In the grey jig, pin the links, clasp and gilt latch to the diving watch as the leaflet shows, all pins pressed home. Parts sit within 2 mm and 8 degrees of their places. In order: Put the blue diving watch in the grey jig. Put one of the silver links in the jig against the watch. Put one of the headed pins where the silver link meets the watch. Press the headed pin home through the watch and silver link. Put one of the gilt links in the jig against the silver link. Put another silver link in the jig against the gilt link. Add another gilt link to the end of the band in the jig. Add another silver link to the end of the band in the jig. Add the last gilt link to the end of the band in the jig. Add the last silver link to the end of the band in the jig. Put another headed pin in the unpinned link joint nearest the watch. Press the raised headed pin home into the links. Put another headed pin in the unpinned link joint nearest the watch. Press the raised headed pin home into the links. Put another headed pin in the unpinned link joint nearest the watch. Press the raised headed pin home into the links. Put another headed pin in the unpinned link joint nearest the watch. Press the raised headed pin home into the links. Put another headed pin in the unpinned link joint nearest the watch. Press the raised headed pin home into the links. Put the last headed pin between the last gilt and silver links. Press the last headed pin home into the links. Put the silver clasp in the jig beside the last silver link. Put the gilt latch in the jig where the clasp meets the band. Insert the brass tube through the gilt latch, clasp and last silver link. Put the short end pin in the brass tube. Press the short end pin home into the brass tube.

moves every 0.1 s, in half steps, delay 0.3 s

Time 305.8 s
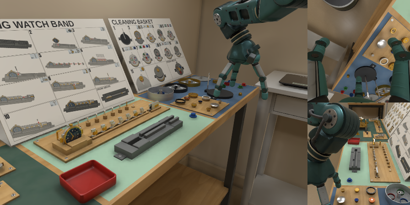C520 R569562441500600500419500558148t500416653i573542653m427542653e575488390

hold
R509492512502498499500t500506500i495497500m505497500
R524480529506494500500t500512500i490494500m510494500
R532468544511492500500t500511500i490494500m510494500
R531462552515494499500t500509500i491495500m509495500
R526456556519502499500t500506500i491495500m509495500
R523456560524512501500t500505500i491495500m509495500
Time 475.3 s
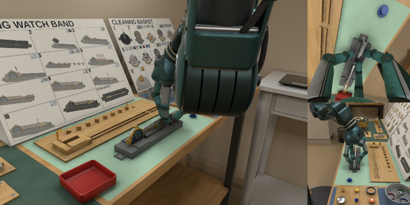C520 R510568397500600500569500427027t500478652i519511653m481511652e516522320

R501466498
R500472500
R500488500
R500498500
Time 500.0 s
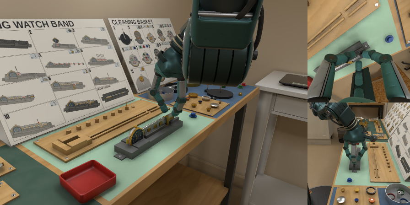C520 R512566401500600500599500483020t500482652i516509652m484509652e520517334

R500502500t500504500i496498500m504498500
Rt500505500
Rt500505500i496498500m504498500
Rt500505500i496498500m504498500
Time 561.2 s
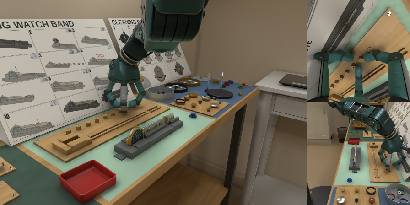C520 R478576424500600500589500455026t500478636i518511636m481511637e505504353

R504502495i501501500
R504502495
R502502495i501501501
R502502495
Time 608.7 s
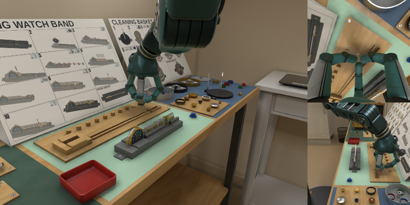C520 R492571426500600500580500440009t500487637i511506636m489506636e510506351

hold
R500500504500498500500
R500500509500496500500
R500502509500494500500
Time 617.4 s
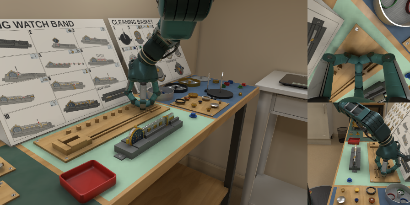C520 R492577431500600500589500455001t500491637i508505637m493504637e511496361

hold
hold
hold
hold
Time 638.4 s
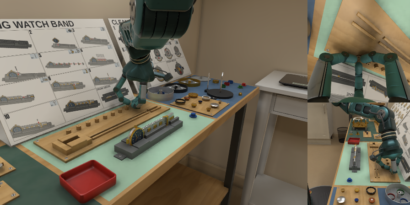C520 R483575431480598501448490415010t500487636i512507636m489507636e500503353

R492498503500504491500
R490500502500504491500
R492502503499504493500
R495502502500504496500
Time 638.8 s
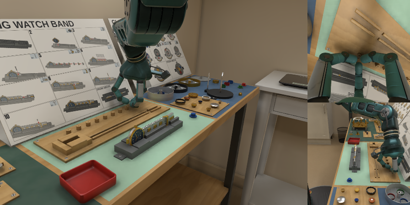C520 R482575432485599501444493417010t500487636i512507636m489507636e498501354

hold
R500502500
hold
R500500500
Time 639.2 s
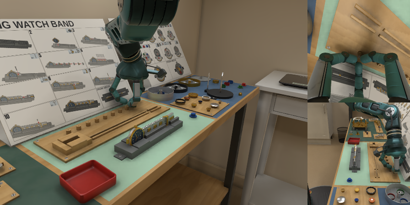C520 R480575432490599501442495419010t500487636i512507636m489507636e495498356

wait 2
R501502498
R501502498500498500500
R500504500
R500504500
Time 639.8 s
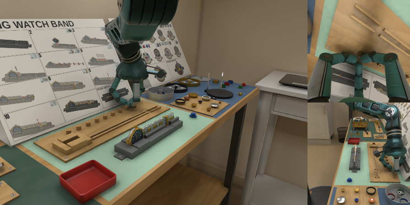C520 R480576432490599501442495419010t500487636i512507636m489507636e495498357

R500504500
R500504500
R500504500
hold
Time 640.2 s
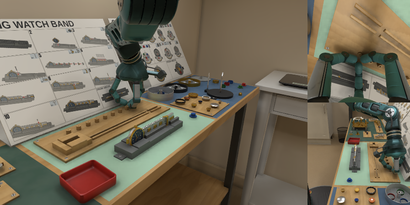C520 R480576432490599501443495418010t500487636i512507636m489507636e495498357

hold
R500502500
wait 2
Rt500505500i496498500m504498500
hold
Rt500505500i496498500m504498500
Rt500505500i496498500m504498500
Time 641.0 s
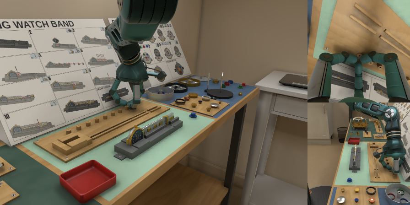C520 R480577432490599501443495418009t500487636i511507636m489506636e495498357

Rt500499500i500500501m504498500
Rt500501498i497498498m502499498
Rt500503497i495497496m504498496
hold
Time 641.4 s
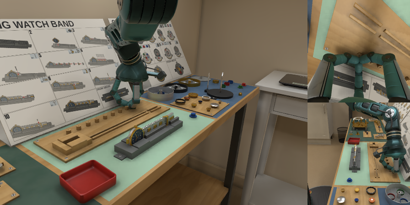C520 R480577432490599501443495418001t500492637i509505637m492504637e495498357

Rm504498497
hold
hold
hold
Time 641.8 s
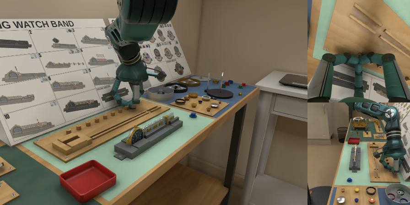C520 R480577432490599501443495418001t500491636i508505636m493504636e495498357

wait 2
R500500500
R500498500
R500496500i496498497m503498497
R500492500t500503499i498499498m502499498
R500492500t500502499
R500492500i498499499
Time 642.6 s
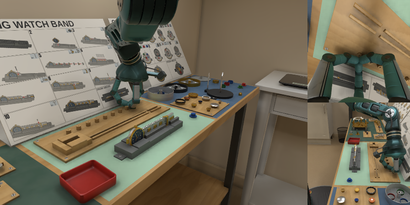C520 R480576432490599501442495418000t500492636i507504636m493504636e495498357

hold
R500498500
hold
hold
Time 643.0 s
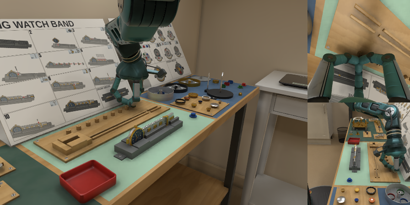C520 R480575432490599501443495418000t500493636i507504635m493504636e495499356

R500496500
R500492500
R500486500
R498484499
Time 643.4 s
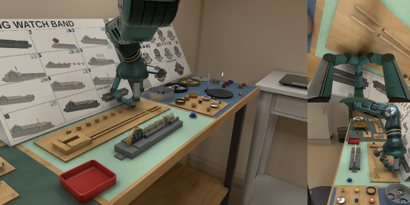C520 R480575432490599501443495418000t500493636i507504635m493504636e495499356

R498486499
R501490498
R501494498
R500496500
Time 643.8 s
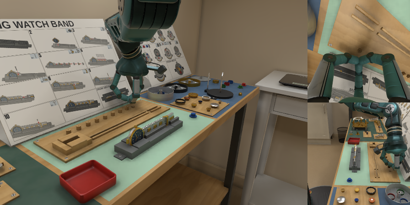C520 R480572432490599501443495418000t500493636i507504635m493504636e496500355

hold
hold
hold
R502500501499500506500
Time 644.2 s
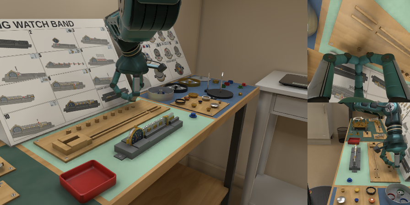C520 R480571432490599501443495418000t500493636i507504635m493504636e496500355

R502498501501500513500
R503496499502500521500
R504496500502500525500
R504496500503500528500
R502496501504500526500
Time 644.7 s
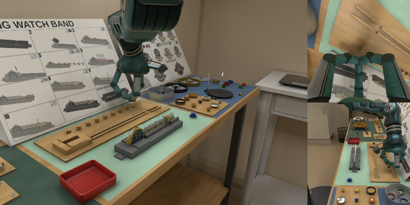C520 R480571432483599501443492418000t500493636i507504635m493504636e498502354

R502498501501500518500
R499498502500500511500
hold
R500500500
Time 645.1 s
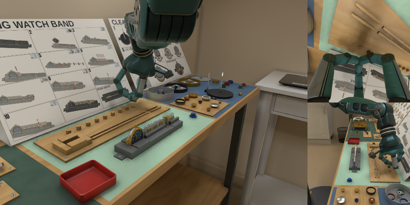C520 R480570432465594504445483418000t500493636i507504635m493504636e504505351

hold
hold
hold
R503500497501498498500
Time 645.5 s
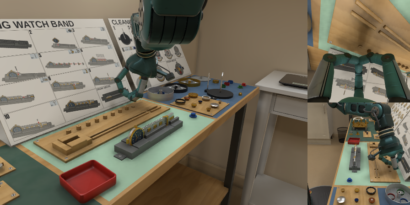C520 R480569432463593503446481418000t500493636i507504635m493504636e504505351

R508502497
R512506497500498496500
R515508496499496493500
R512510497499494493500
R510512498499494493500
R507512499501496494500
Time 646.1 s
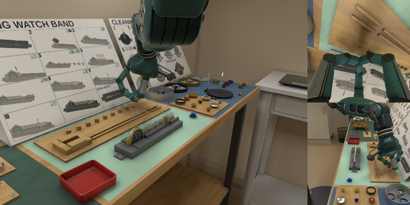C520 R482570432465594503447482417000t500493636i507504635m493504636e504505351

R505512498501496494500
R503514497
R502512501
R500508500
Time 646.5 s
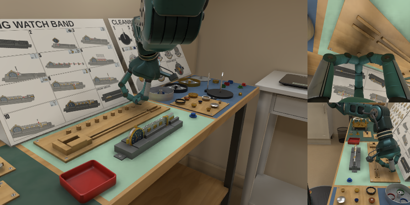C520 R484572431469595501449484415000t500493636i507504635m493504636e504505351

R500506500
R500506500
hold
R500502500
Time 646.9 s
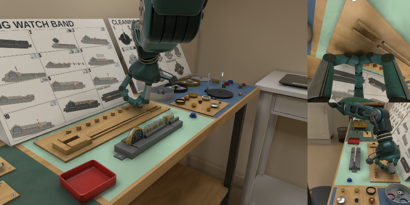C520 R485575431471596501450485415000t500493636i507504635m493504636e504505352

hold
hold
hold
hold
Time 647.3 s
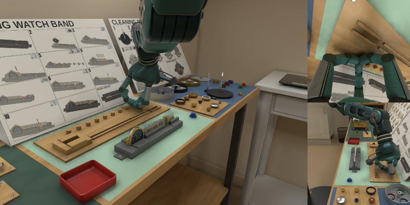C520 R485576431471596501450485415000t500493636i507504635m493504636e504505352

hold
R500502500
hold
hold
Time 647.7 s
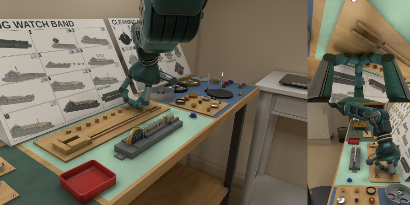C520 R485576431471596501450485415000t500493636i507504635m493504636e504505352

hold
Rt500500499i499499500
Rt500499500i500500501m501500500
Rt500496501i503502501m497502501
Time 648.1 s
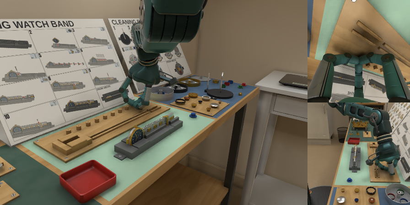C520 R485576431471596501450485415000t500493636i507504635m493504636e504504352

Rt500495501i504502501m496502501
Rt500496500
Rm498501500
hold
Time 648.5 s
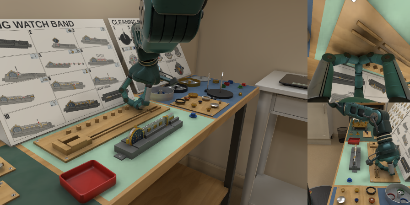C520 R485576431471596501450485415004t500489636i509505636m491505637e504505352

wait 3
R498500499500500496500i501501500
R498500499500500489500
R497500501500500485500
R497500501500500485500
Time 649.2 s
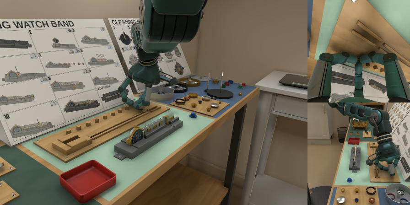C520 R485576431471596501450485415008t500487636i510506636m489506637e504504352

R498500499498500484500
R496500498498500484500
R498500499500500485500
R498500499501500487500
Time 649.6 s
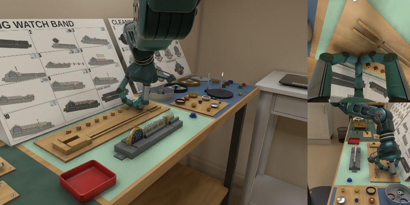C520 R485576431480598501449490415009t500487636i511507636m489506637e501503353

hold
hold
hold
Rt500505500i496498500m504498500
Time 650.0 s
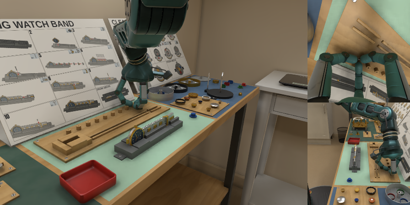C520 R485576431490600500448495415009t500487636i512507636m489506636e498501354

hold
Rt500505500i496498500m504498500
Rt500499500i496497500m504497500
Rt500502498i498499498m502499498
Rt500504497i496497496m504498496
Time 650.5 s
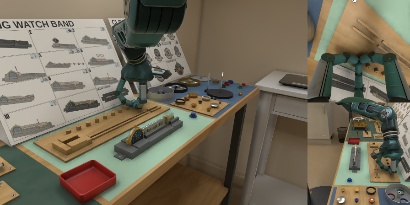C520 R485576431491600501448496415003t500490637i509505636m492505637e498501354

hold
hold
Ri495497497
hold
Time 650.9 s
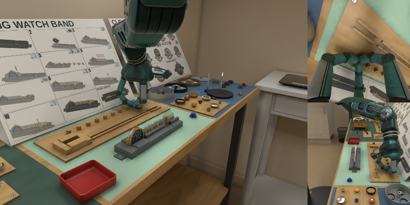C520 R485576431491600501448496415001t500490637i508505637m494504636e498501354

hold
R498500499
R500498500
R500496500
